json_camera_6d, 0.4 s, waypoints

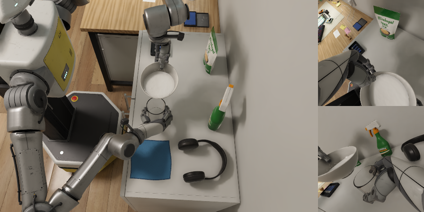R -12 14 1026, 4 -61 79, 100 5 -2, 69, tips 12 8 134, 25 93 136, 7 94 135, -11 92 131. L 13 -164 983, -8 82 57, -22 55 -81, 1, tips 17 -43 133, 26 -61 135, 7 -60 136, -11 -60 131. Camera 976, 1 -46 -89
{"right": {"position": [-0.012, 0.014, 1.026], "rotation": [0.028, -0.789, -0.614, 0.999, 0.047, -0.015], "gripper": 0.069, "thumb": [0.012, 0.008, 0.134], "index": [0.025, 0.093, 0.136], "middle": [0.007, 0.094, 0.135], "ring": [-0.011, 0.092, 0.131]}, "left": {"position": [0.013, -0.164, 0.983], "rotation": [0.973, 0.191, -0.132, -0.217, 0.547, -0.809], "gripper": 0.001, "thumb": [0.017, -0.043, 0.133], "index": [0.026, -0.061, 0.135], "middle": [0.007, -0.060, 0.136], "ring": [-0.011, -0.060, 0.131]}}

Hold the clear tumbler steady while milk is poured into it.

{"right": {"position": [-0.013, 0.014, 1.026], "rotation": [0.031, -0.795, -0.606, 0.999, 0.049, -0.013], "gripper": 0.053, "thumb": [0.012, 0.026, 0.133], "index": [0.025, 0.085, 0.135], "middle": [0.006, 0.088, 0.135], "ring": [-0.011, 0.089, 0.131]}, "left": {"position": [0.013, -0.164, 0.981], "rotation": [0.973, 0.194, -0.128, -0.214, 0.536, -0.816], "gripper": 0.001, "thumb": [0.016, -0.068, 0.122], "index": [0.023, -0.044, 0.128], "middle": [0.006, -0.049, 0.130], "ring": [-0.011, -0.055, 0.129]}}
